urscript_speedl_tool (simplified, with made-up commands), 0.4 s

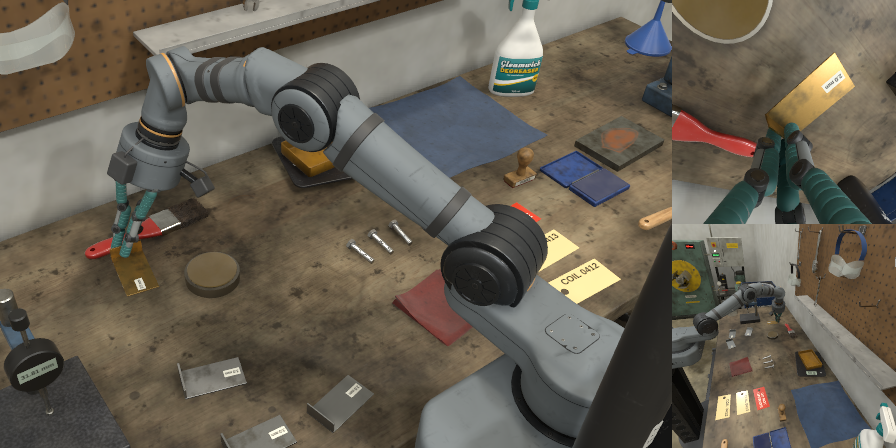R -297 840 895, -33 93 -17, 46 0 -89, 6. Base. Camera 917, 3 66 75, 100 -5 0

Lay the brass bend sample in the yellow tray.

speedl(in_tool([0.020, -0.008, -0.012, 0.02, 0.00, 0.06]), a=5)
rq_move(255)
set_base([0.000, 0.000, 0.000])
